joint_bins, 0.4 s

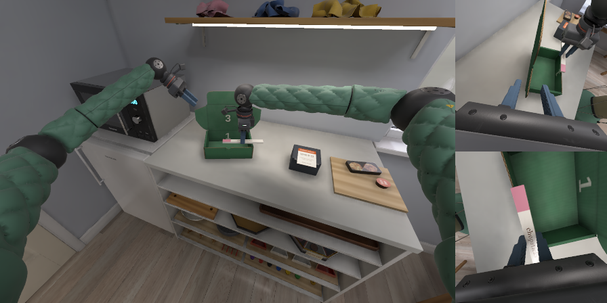R joints 95 33 -98 98 93 -85 -23, 802 -69 113, 0 0 -100, 100 -3 0, 21. L joints 77 37 -61 76 111 -80 -54, 946 164 238, 0 -71 -71, -100 0 0, 40. Torso joints 649. Base. Head 0 38. Camera 153 1 560, 78 0 -62, 0 -100 0

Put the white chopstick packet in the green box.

124 105 131 105 129 128 121 43 127 128 128 129 128 129 128 93 131 128 128 128 128 128
